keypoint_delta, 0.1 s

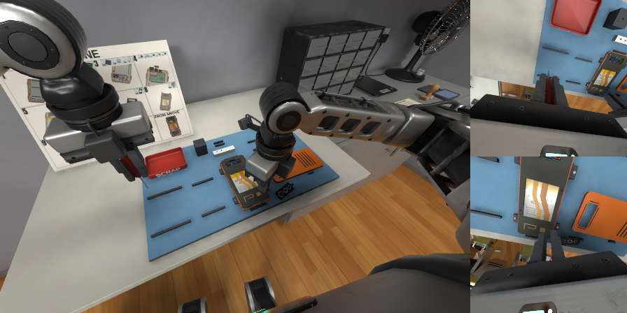R 72 350 229, 0 100 0, 64 0 76, 11. L -182 250 191, 0 100 0, 91 0 41, 12. Base. Head -15 47. Camera 405, 0 74 68, 100 0 0

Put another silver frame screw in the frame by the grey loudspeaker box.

R471490538507501496492501505 L500500500488500495511500505 B500500500 E499500
